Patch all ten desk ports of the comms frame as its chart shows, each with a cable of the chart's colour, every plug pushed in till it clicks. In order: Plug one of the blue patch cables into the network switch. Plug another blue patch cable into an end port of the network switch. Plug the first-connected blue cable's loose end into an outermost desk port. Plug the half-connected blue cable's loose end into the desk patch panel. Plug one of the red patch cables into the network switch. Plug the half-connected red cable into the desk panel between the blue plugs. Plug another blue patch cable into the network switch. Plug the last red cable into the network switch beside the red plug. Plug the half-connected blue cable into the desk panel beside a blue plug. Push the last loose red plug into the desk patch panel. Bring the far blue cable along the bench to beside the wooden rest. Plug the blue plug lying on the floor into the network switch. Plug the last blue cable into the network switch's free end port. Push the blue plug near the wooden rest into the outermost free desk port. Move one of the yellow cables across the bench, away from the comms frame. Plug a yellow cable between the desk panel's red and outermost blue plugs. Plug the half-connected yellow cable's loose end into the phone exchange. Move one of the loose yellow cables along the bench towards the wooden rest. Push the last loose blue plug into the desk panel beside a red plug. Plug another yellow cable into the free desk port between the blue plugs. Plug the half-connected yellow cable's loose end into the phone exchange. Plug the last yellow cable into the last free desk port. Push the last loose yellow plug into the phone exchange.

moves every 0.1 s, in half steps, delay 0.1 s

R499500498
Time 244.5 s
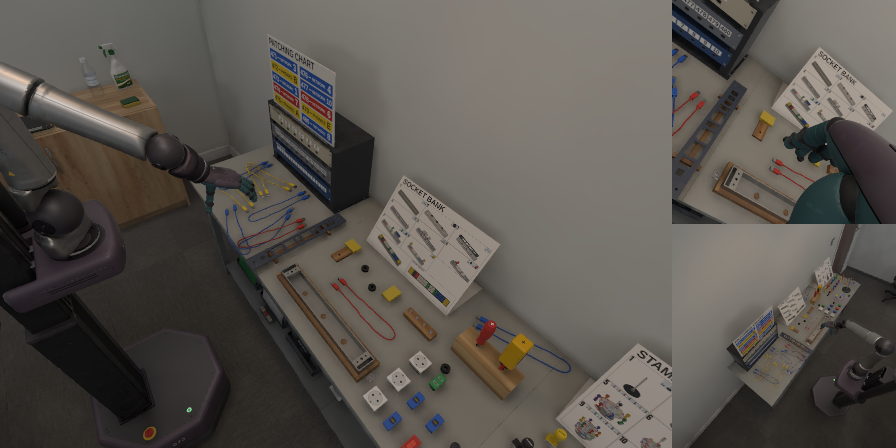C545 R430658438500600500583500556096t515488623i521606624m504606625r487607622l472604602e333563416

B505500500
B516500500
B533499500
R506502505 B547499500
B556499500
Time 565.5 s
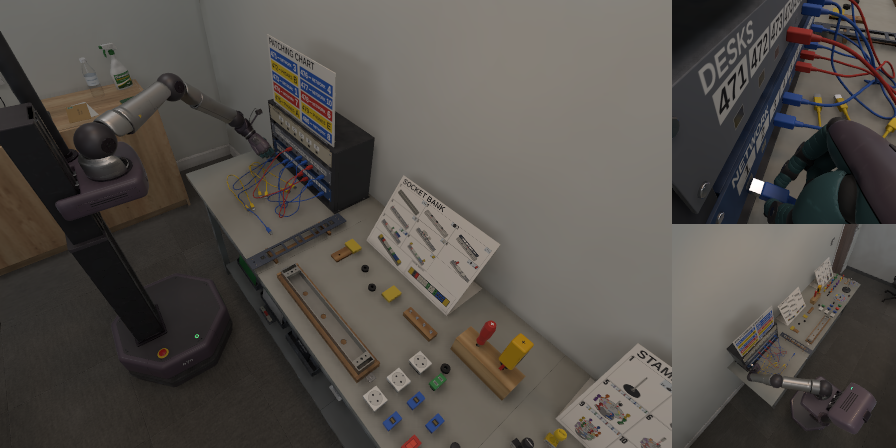C545 R429743623542585531555503417003t515534624i516559625m507544564r490542557l478541552e349641577

Rt501508498i501492498
Rt502510497i502490497m500500499
Rt502510496i502488496r500501499
Rt503512496i502487495m500501499l500500499
Rt503513496i502485495
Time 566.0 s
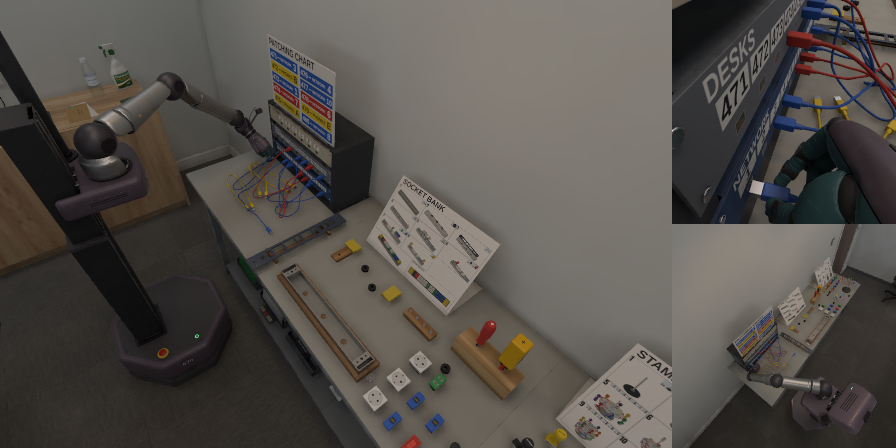C545 R429742624542585531555503417002t515535624i516559625m507544563r490543557l478541552e349640577

Rm500500499
R494496493i502486495e490496503
R486496487e487488504
R483496486e485490506
R488498489t501509497i501491497e492494502
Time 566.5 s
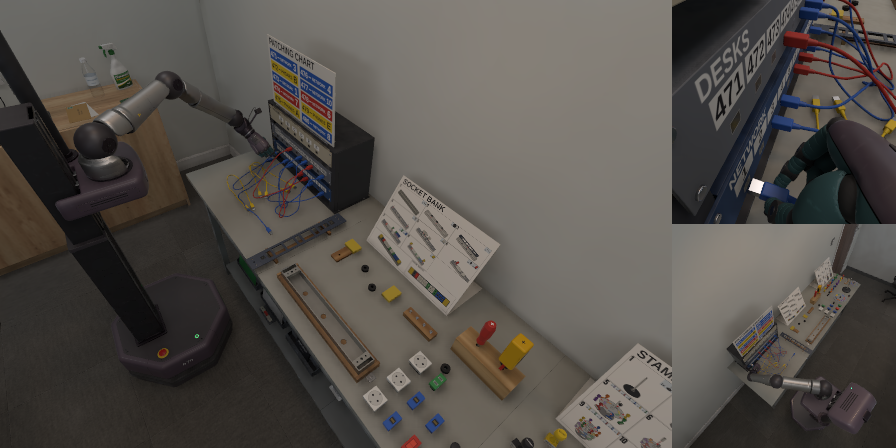C545 R427742623542585532555504417002t516535624i516559625m507545562r490543556l478541551e348639577

Rt501505498i501495498e496500501
Rm500500501l501500501
Rm500500502r499499501
Rt500506499
R499498498500502500500
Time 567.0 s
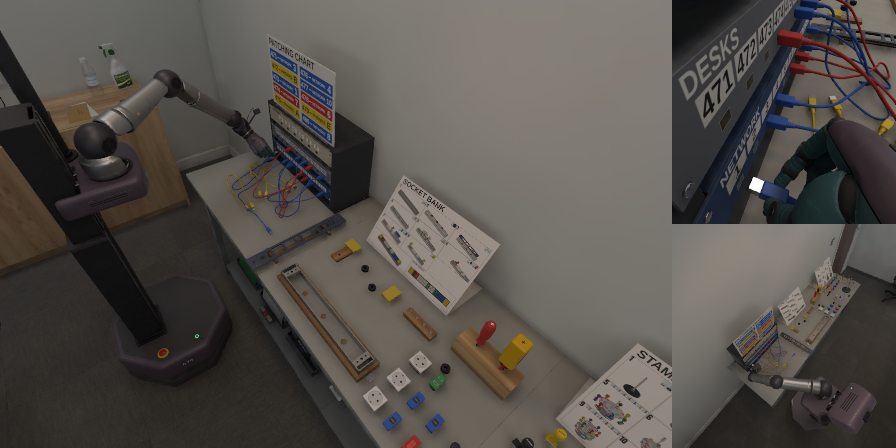C545 R427742622542585532555504417003t517534624i516559625m507545564r490543557l478541552e347638577

R501500502498504499500
R502502506497508497500
R504502507497508497500
R506498507
R507498504
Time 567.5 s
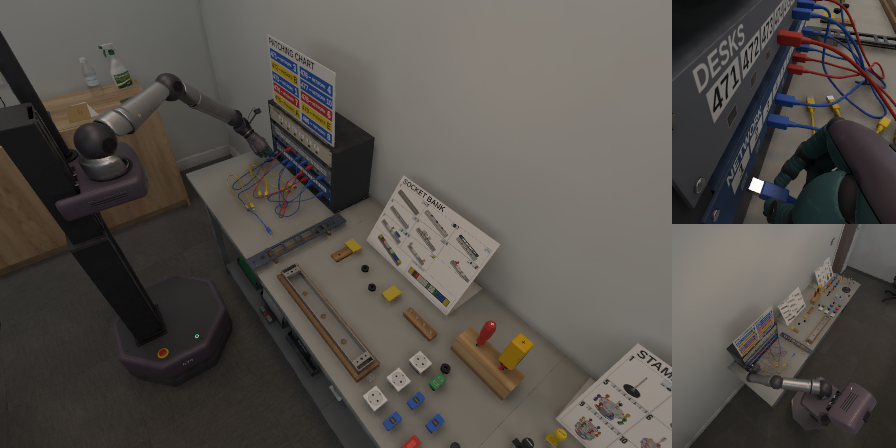C545 R427742623545585528552501415003t516534624i516559625m507545564r489542557l478541552e347642578

R507496504
R505494503
R502490499
R502488499i501493498
Rt502507498i501491498
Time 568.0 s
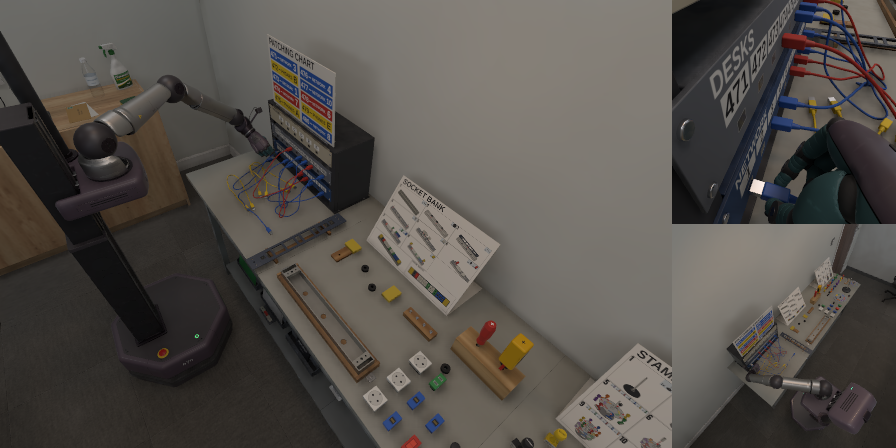C545 R428742624545585528551501414003t515535624i516560625m507545564r489542557l478541552e348643577

Rt502509497i501490497m500500499r500501499
Rt503510496i502488496
Rt502512496i502487495l500500499
Rt503513496i503486495
R498498499i502486495
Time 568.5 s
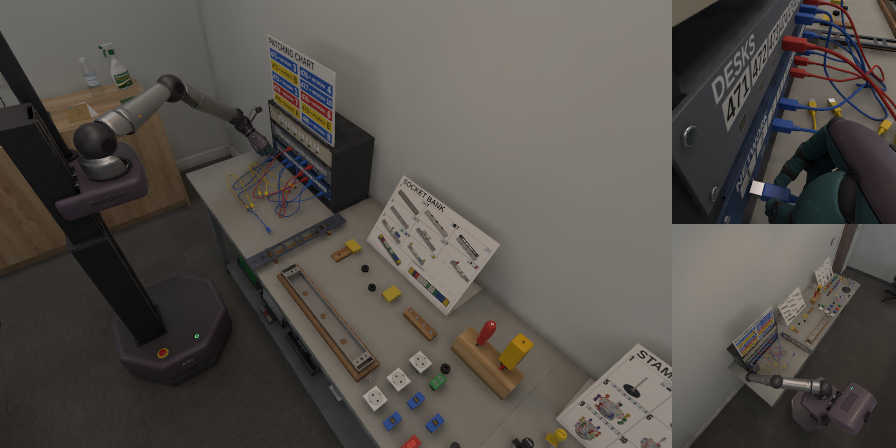C545 R428741624545585528551501414002t515535624i516559625m507545563r490543556l478541551e348643577

R490498493
R484498488m500500499
R485496486t502511496i502489496
R491496490t501507498i501493498
Rt501505499i501495499m500500501
